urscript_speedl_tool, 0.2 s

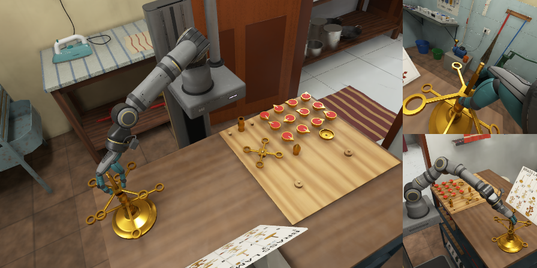R -330 646 441, 19 91 -38, -88 -1 -47, 25, tips 13 21 104, 17 58 105, 3 58 105. Base. Camera 830, -9 71 70, 99 12 0

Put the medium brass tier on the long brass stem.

speedl(in_tool([-0.012, -0.001, 0.025, 0.00, 0.00, 0.00]), a=5)
rq_move(222)
set_thumb([0.000, 0.000, 0.000])
set_index([0.000, 0.000, 0.000])
set_middle([0.000, 0.000, 0.000])
set_base([0.000, 0.000, 0.00])
